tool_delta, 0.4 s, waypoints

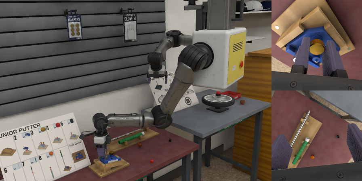R 123 402 1656, 10 88 46, 98 0 -21, 94. L -202 686 1281, 0 100 0, 17 0 98, 24. Base. Camera 774, -1 27 96, 100 4 0

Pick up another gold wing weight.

R500500500 L500500508500500501495 B500500500
